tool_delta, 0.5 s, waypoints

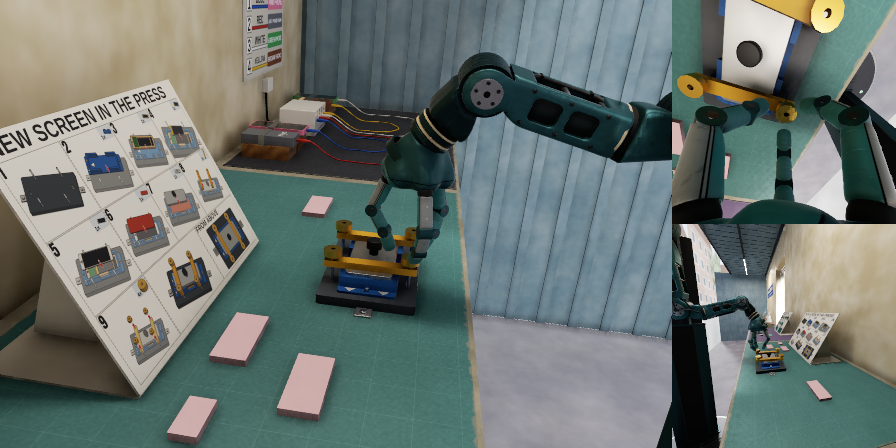R 122 327 747, 0 100 0, 93 0 -36, 39, tips 0 -28 152, 24 14 152, -24 14 152. Base. Camera 408, 2 37 93, 100 -5 0

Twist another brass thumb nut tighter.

R500503516500500496499t500501499i500501500m500500500 B500500500
